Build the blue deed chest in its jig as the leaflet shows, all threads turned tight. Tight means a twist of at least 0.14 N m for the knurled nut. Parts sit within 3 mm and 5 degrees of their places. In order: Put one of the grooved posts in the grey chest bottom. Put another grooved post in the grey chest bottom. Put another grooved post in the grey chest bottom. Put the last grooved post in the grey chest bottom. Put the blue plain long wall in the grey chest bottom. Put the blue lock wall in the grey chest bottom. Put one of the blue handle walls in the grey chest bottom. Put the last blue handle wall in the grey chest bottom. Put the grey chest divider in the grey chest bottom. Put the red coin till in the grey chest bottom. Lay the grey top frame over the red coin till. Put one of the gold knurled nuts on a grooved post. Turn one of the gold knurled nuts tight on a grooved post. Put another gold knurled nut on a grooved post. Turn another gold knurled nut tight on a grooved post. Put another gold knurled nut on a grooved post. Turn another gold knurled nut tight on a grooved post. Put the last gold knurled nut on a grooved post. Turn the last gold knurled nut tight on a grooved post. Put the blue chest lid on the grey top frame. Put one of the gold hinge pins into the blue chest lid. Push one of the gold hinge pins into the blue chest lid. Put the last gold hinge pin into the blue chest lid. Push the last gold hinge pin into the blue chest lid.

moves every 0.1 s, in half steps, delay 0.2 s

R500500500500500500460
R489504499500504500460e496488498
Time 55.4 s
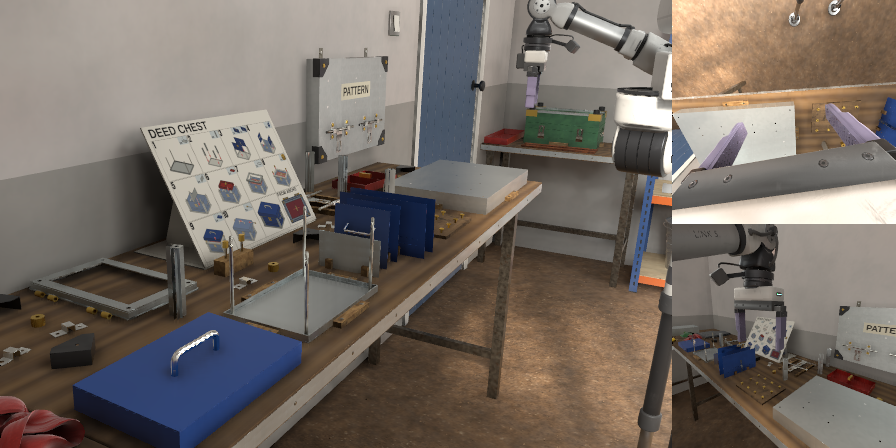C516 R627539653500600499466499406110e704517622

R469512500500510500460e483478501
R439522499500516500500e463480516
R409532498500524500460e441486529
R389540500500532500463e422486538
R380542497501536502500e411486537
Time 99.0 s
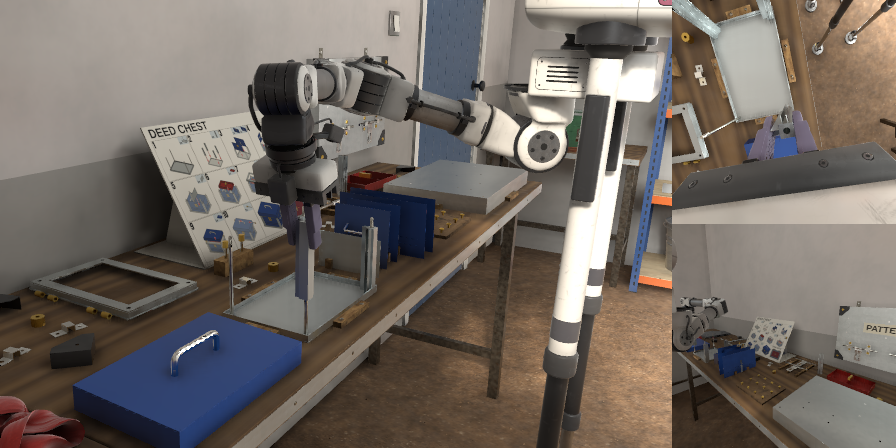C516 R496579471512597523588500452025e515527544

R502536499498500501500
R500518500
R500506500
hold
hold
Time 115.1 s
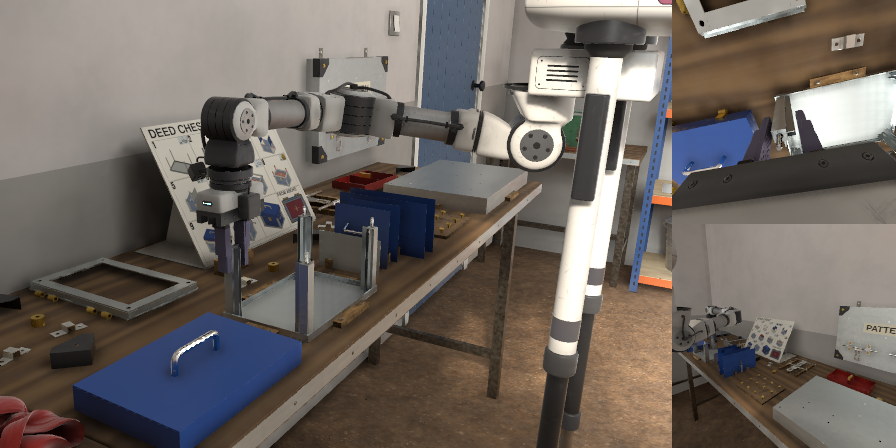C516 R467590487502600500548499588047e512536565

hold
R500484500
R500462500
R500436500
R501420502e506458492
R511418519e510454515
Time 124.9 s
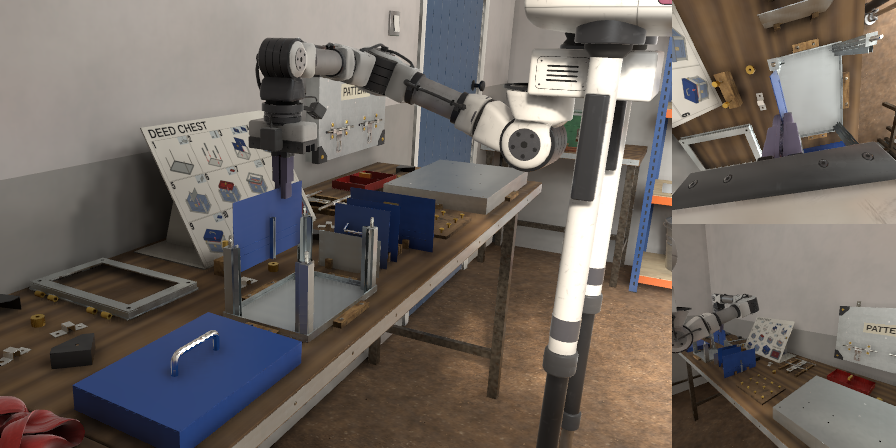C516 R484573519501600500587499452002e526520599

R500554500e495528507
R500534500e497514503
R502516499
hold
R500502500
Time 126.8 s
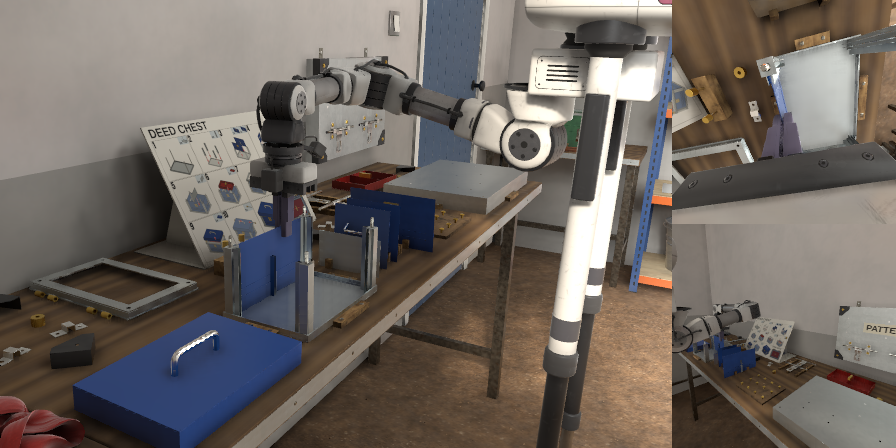C516 R484586519501600500587499451003e524526600

hold
hold
R500488500
R500468500
R505446509500492500500
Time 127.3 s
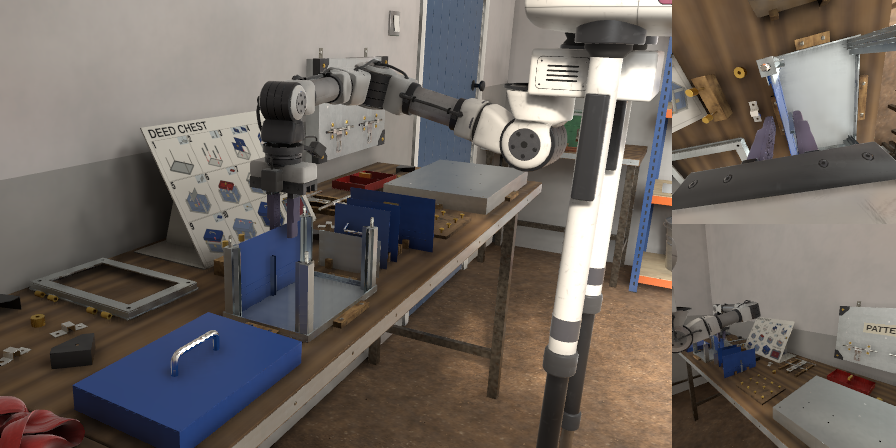C516 R484586519501600500587499452026e524526600

R514432522500484500500e520470517
R526436546499468498500e532474538
R541454570499450498500e544494565
R550474586500440500500e553510578
R554488594502436499500e559518578
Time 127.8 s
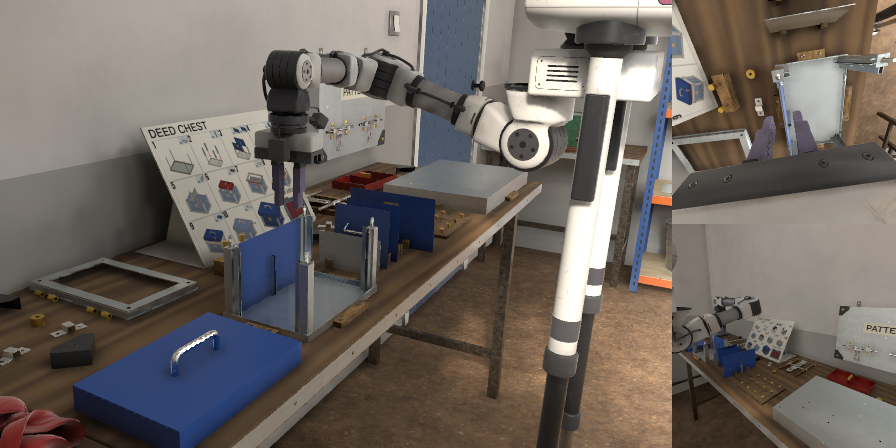C516 R488571526501600500595499468026e532521609

R556500594500434497500e565528579
R556506594500432497500e568538576
R555508595502432499500e581518570
R555508595502434499500e591504564
R556508594502434499500e599498558
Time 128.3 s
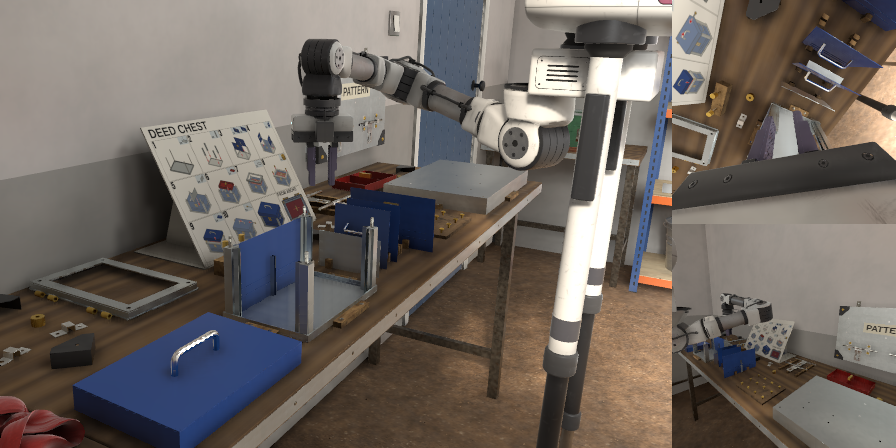C516 R503569552502600500596498529026e550527630

R555510592502434499500e602504552
R550508586503438497500e599500542
R544506576503446497500e590498531
R534504558502458499500e568506521
R522504539502472499500e549502514
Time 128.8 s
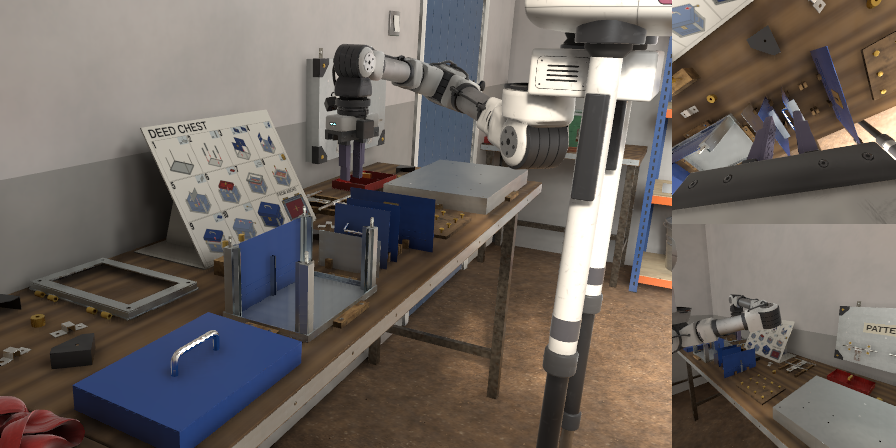C516 R517572576502600502563497578026e577527643

R513502521502484499500e527492504
Re511492501
R501500502
hold
hold
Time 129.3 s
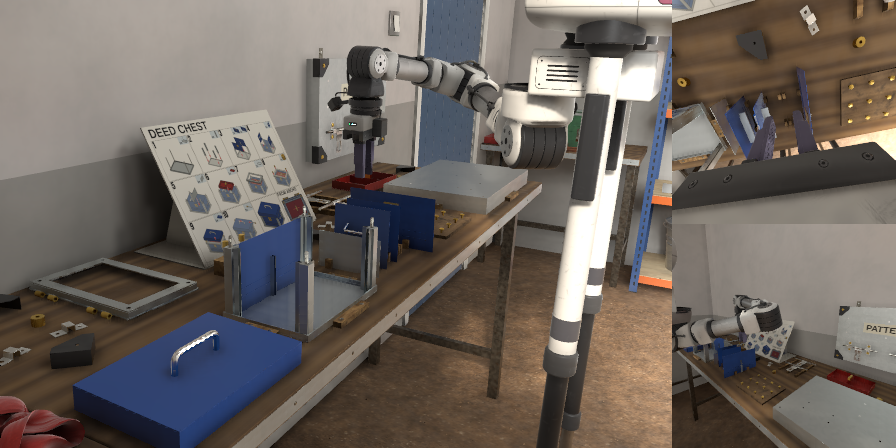C516 R521572584502600503547496588026e584527645

hold
R513508515
R527518532
R532526538e556524513
R530532535500502500500e557522512
R518542521e535522507
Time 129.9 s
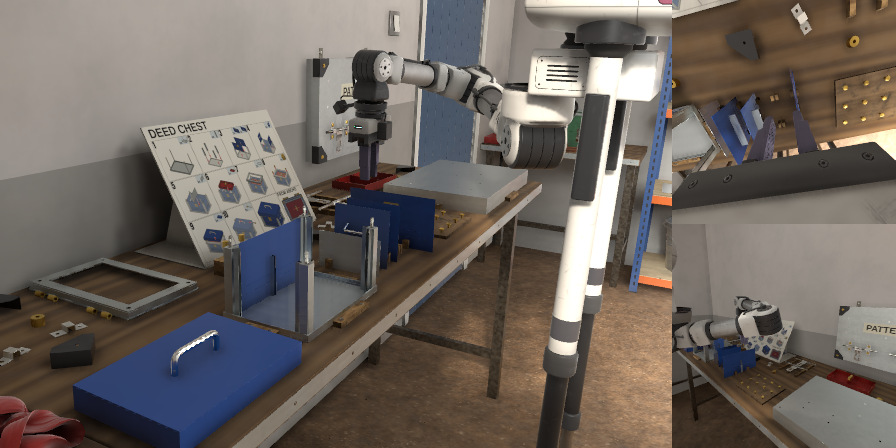C516 R526576589502600503548496588026e592531647

R506548508
R500542500
R500532500
R500518500
hold
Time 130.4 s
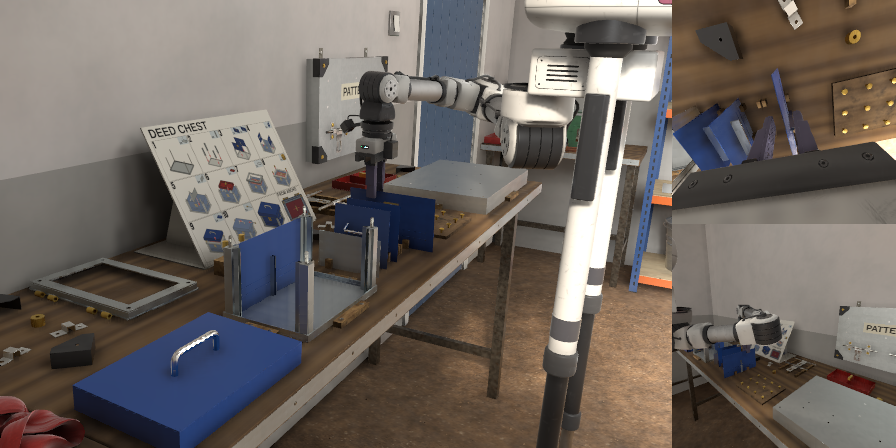C516 R528586592502600503548496587026e597537648

hold
hold
R500500500500500500474
hold
hold
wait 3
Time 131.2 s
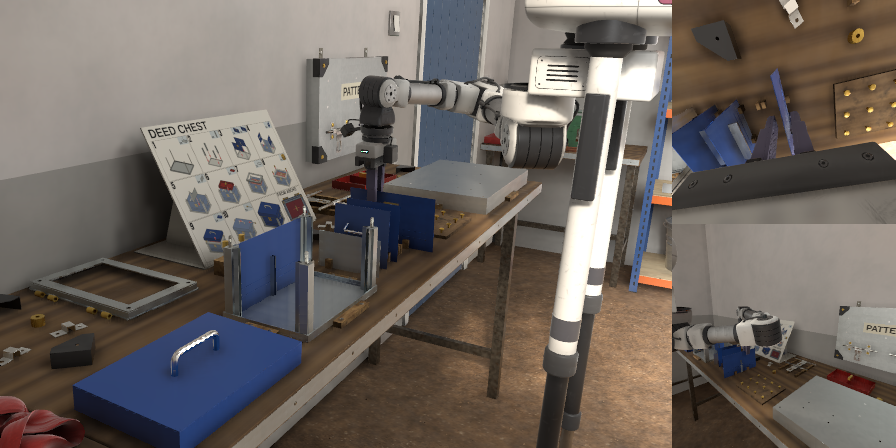C516 R528587592502600503548496587005e597537648

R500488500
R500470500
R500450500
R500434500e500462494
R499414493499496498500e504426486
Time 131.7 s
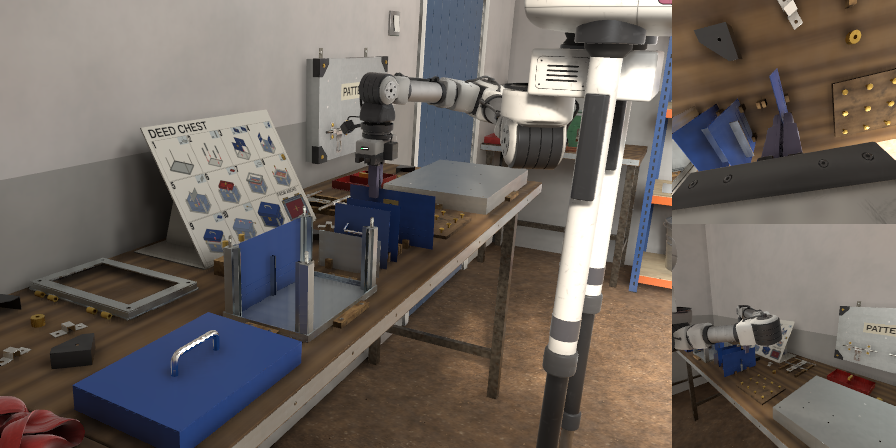C516 R528583592502600503548496587002e596535648

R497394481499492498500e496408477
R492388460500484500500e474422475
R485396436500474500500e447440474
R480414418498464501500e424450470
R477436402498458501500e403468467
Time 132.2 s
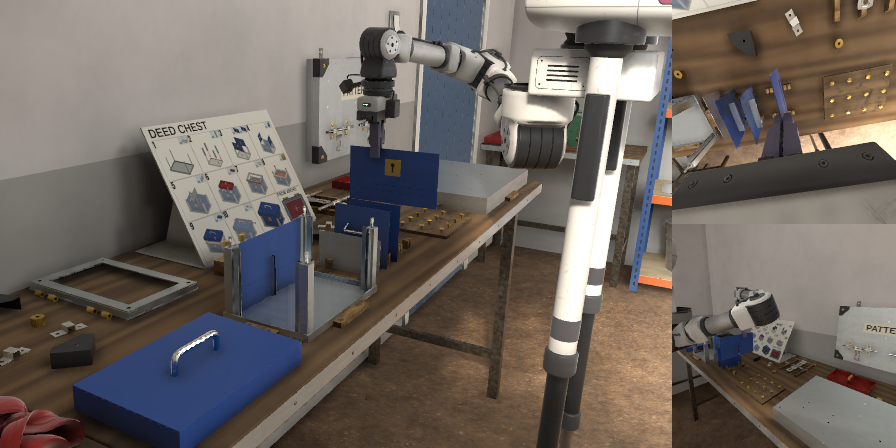C516 R527557586501600503540497592002e591515642

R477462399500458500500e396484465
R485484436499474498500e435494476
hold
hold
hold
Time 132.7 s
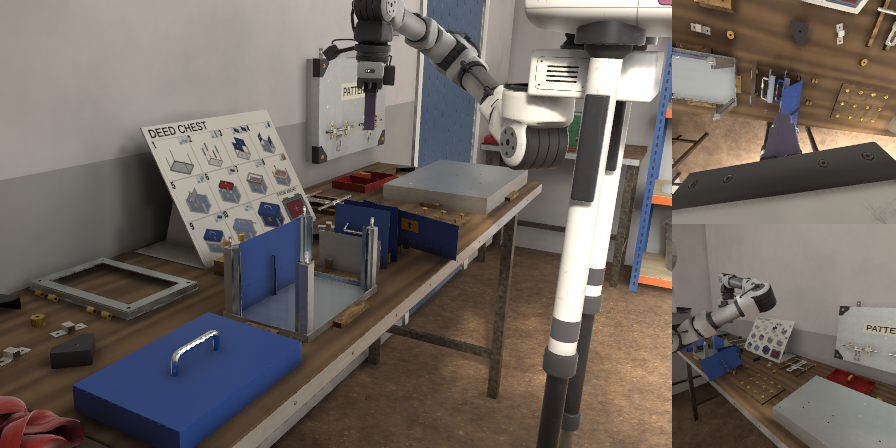C516 R522545565501600503511497599000e572510635

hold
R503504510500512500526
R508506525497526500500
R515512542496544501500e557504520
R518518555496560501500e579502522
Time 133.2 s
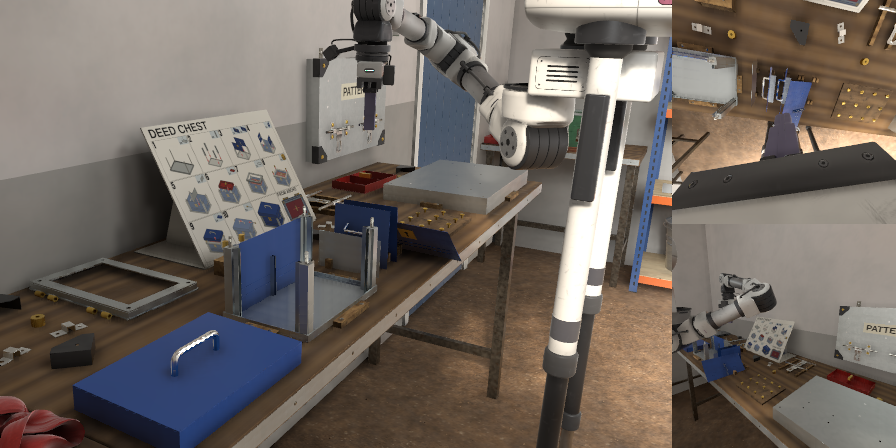C516 R523545567501600502517498599000e576511637

R520520567494570500500e591504520
R521520571493576501500e598506516
R524522574493578504500e601506511
R522522576495578504500e599506505
R521522574495578507500e595508498
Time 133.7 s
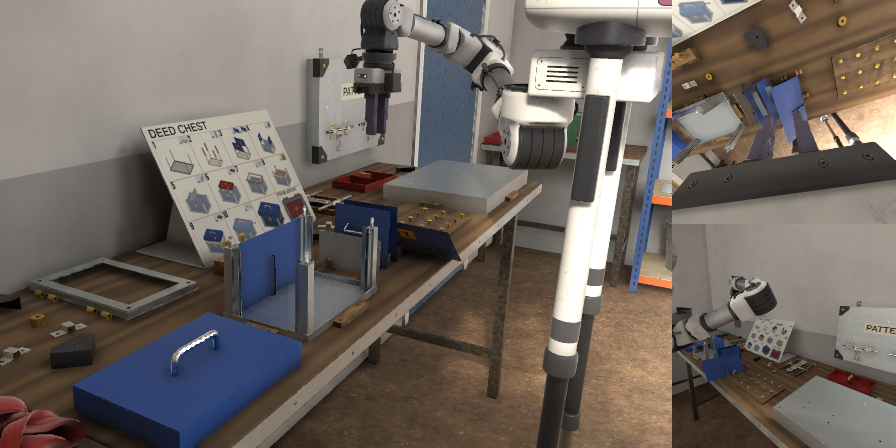C516 R528550583499600496571503571026e600512641

R520522573495576507500e593506492
R520520575495576510500e592504485
R520520575495576512500e591506480
R520522575497576515500e587508476
R518522577499576517500e583504471
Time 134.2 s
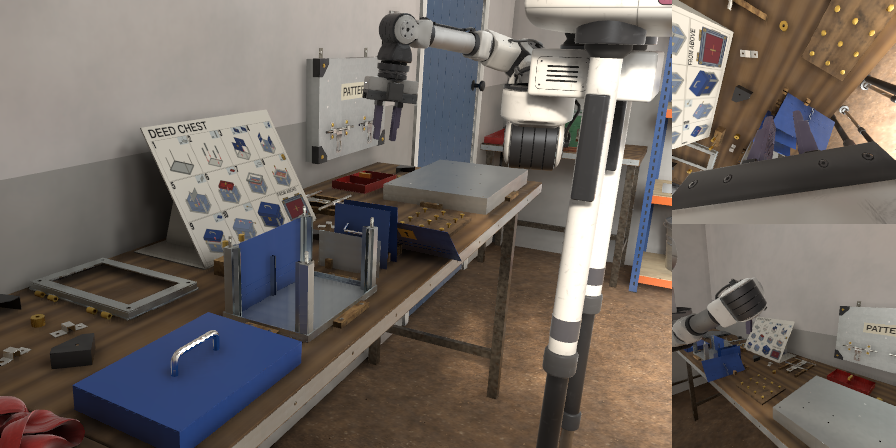C516 R533556604489599495599512505026e626514639

R518520577501576520500e576502466
R518518577505576522500e568506469
R519518578508574522500e555528482
R519518581512572524500
R521518580515572524500
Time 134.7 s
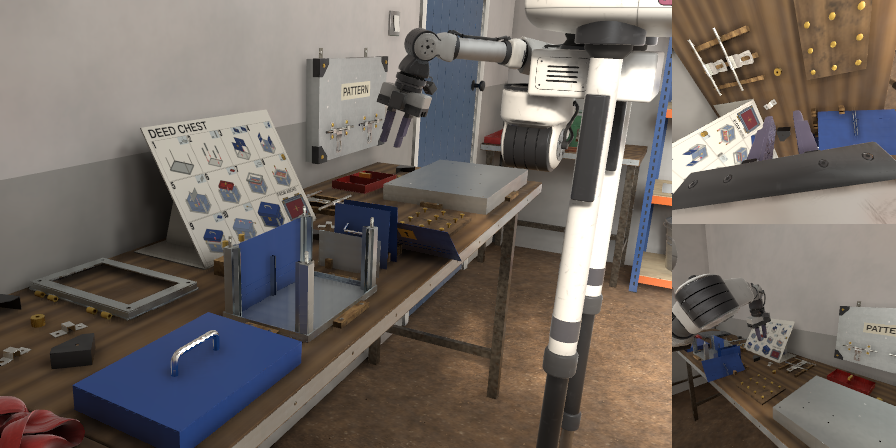C516 R538562624472595511574529439026e645517632

R522516578519572523500
R523514580522572520500e507502496
R525516579526572518500e488504510
R526516577527572514500e467510526
R529514575528572508500e450506534
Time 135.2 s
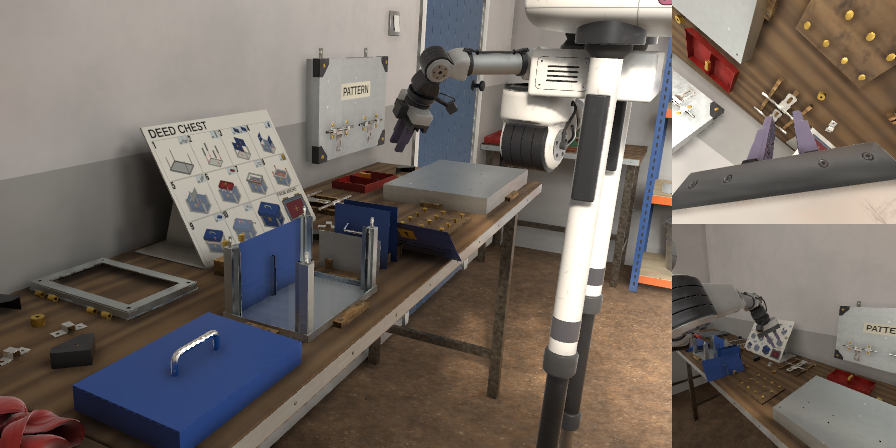C516 R544567647472584546514551415026e650518629

R527512566525564505500
R524510553523552502500
R518508537517538499500
R512504524512524498500
R505502512504512499500
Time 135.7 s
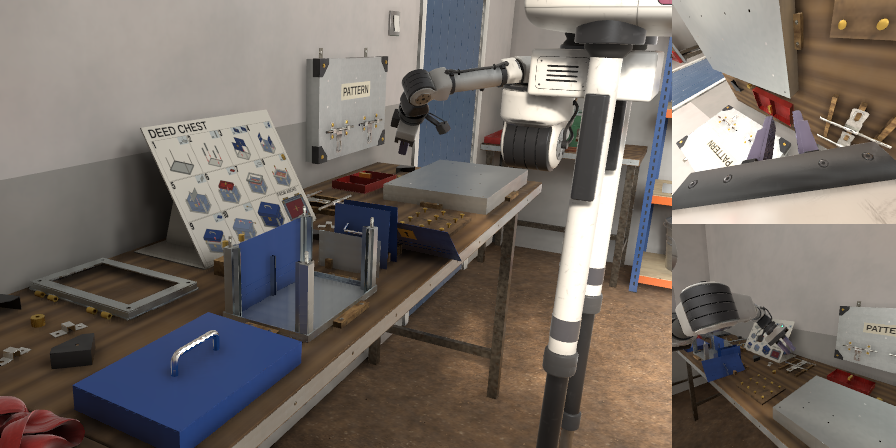C516 R551570664502569572466569436026e638518636

hold
hold
hold
B499502500
B497506500
B494510500
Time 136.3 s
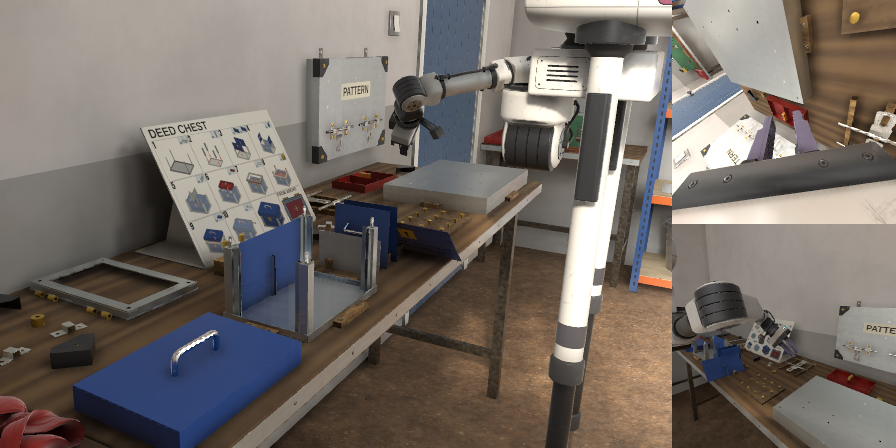C516 R552571666508567574462571441026e636517636

B491514500
B489518500
B487522500
B485526500
B483529500
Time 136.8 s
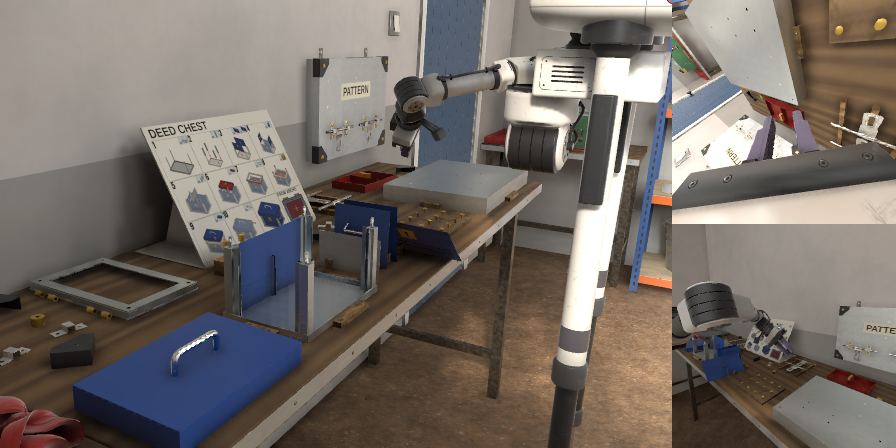C516 R552571658508567574462571441026e636517627

B481532500
B479535501
B478537501
B477539500
B476541500
